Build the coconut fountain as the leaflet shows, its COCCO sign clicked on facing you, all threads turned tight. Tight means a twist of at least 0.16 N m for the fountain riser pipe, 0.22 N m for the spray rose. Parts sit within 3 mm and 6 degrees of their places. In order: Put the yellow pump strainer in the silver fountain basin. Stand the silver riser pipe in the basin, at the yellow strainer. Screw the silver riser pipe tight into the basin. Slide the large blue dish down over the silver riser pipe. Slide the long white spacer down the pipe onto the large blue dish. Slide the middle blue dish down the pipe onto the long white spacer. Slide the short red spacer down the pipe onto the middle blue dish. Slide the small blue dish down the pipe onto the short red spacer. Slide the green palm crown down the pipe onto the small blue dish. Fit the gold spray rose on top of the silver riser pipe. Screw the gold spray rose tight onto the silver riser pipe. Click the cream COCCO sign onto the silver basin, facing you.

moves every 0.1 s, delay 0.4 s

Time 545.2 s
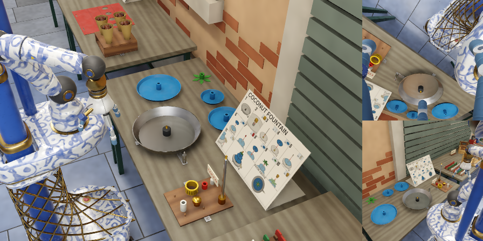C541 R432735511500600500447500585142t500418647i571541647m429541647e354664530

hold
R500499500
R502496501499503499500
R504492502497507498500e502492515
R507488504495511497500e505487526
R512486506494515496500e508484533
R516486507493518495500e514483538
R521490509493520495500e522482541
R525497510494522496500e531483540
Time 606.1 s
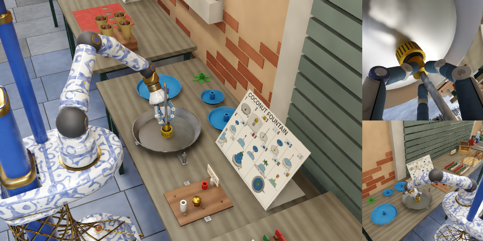C541 R481801601534585459554447435044t500474645i521511645m465521647e408695591

R480481519499482500500m504498500
R483485521500482500500m504497500
R485488523500482500500m504497500
R487492525499482500500m504497500
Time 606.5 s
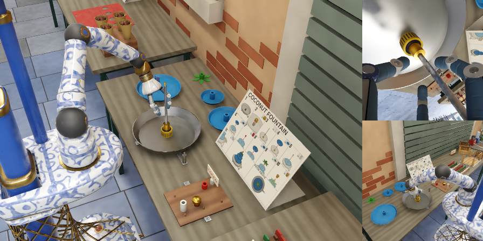C541 R473789606544584468567446449049t500470646i526514646m467519647e398685585

R489495526499482501500m504498500
R492497528500481501500
R494500529501481501500
R495503532500482502500
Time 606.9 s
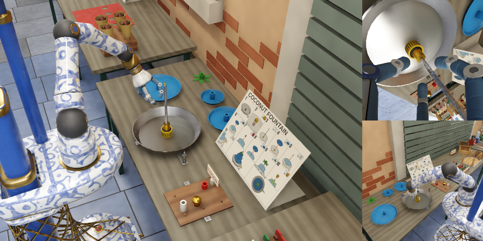C541 R467784615550584479577446467046t500470646i526514646m471516647e393680581

R496506533500482502500
R498508535500482501500
R500509536501482501500
R500511536501481501500
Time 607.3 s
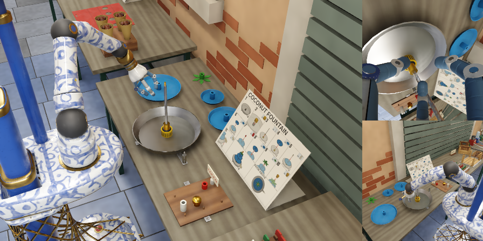C541 R464783628552585493584447490043t500470646i526514646m474515647e394680581

R501511536501481501500
R502511535500481502500
R503511535500481502500
R504511536500482501500
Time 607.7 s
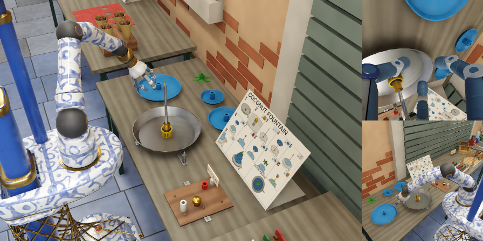C541 R463788646550586509584449516043t500470646i526514646m475515647e399685584

R505511537501482501500
R506513538500481501500
R507513538500481501500
R507512536500483501500
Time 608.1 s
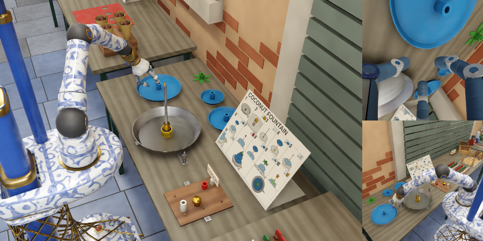C541 R464793662544587521578451539043t500470646i526514646m475515647e408691589

R507510531500485501500
R506508522500489501500
R504505513501493501500
R502502506
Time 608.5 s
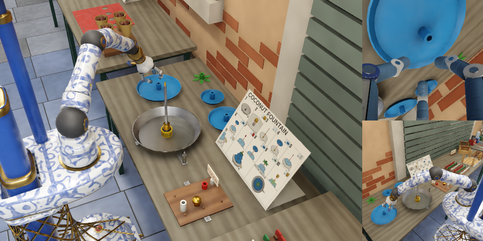C541 R466798679536588531565453559043t500470646i526514646m475515647e419702593

hold
hold
hold
R499511499500499500500t500501500i499500500m502499499
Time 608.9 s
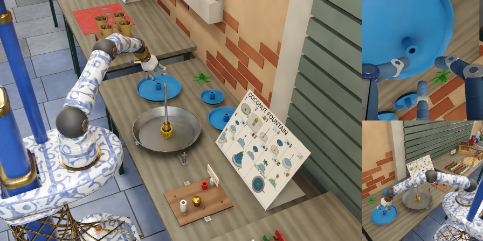C541 R468801686531588535558453566043t500470646i526514646m475515647e425710594

R499523498t500506498i492496498m509495497
R499529498t500501500i498500500m502499500
R499530498t500507498i492495497m508495497
R500526499t500499501i502501501m496502501
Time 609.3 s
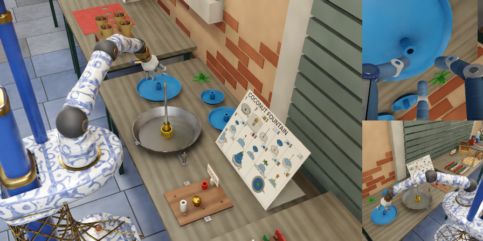C541 R468803686531588535558453566043t500470646i526514646m475515647e425710594

R501520500t500498501m496502501
R500511499
hold
hold
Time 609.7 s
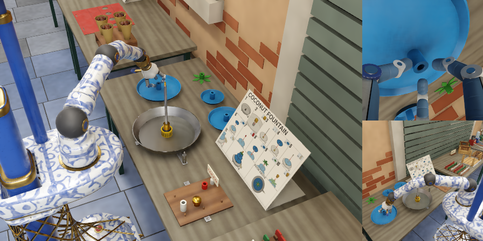C541 R467815685531588535558453567030t500475645i520511645m481511645e425718596

hold
Rt500502500i498499500m502499500
Rt500505500i496498500m504498500
hold
Rt500505500i496498500m504498500
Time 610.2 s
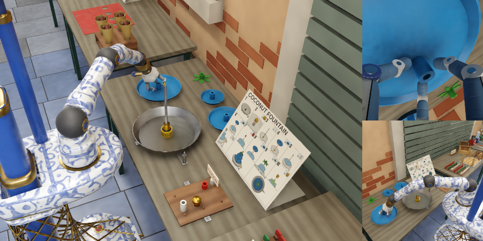C541 R467818685531588535558453567037t500473646i523513646m477513646e425720597

Rt500505500i496498500m504498500
R500500500t500505500m499501500
Rt500505500i501500500m499501500
Rt500501500i499500500m501500500
Rt500505498i492495497m509495497
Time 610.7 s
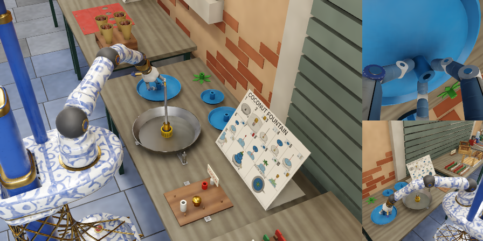C541 R467818685531588535558453567028t500479646i519511646m480512647e426720597

Rt500509495i484491492m516491493
R500498500t500514493i480488489m520488490
R500488500i480490489m519490490
R501475499t500512494m519491490
R502463495500499500500i481492490
R503455491500497500500t500510495i483494491m517492491
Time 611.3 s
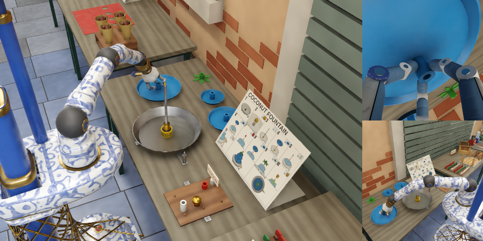C541 R467817685531588535558453567022t500483646i518509646m481510646e426720597

R505451484499495501500t500511494i481493490m519491490
R507449478498494501500
R508449475498493501500
R508449474498492501500
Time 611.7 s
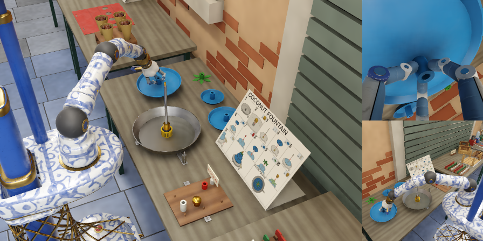C541 R468801682530588537556453568022t500484645i517508646m481510646e426708593

R508450473498492501500
R508451471498492501500
R508453470498492501500
R508454468498492501500
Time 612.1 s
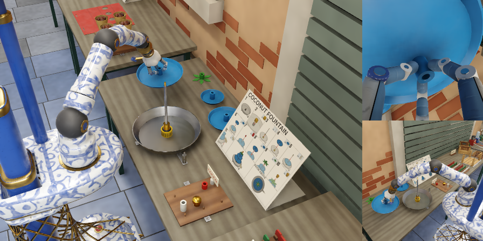C541 R471779672525589538548455575021t500484645i517508646m481510646e431688581

R508455466498492502500
R507456463498493501500t500511495i480494490m520492490
R507459461498494501500
R506462459498494501500
